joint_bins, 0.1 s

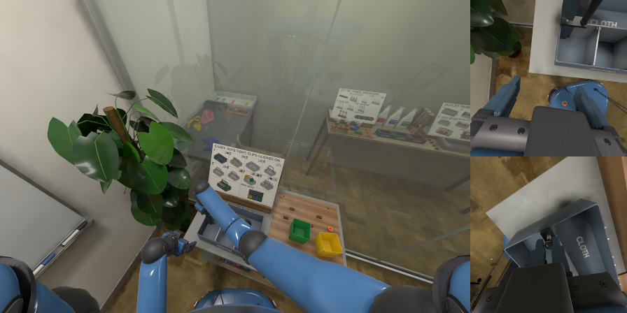R joints -41 34 55 0 -90 -11, 498 145 189, 0 0 -100, 79 -62 0, 14. L joints 11 -29 134 10 -82 -35, 346 229 238, 42 -9 -90, -39 -92 -9, 94. Torso joints 815. Base. Camera 111 0 994, 71 0 -71, 0 -100 0

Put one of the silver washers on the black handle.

128 128 125 128 130 128 32 128 128 128 128 128 128 255 128 128 128 128
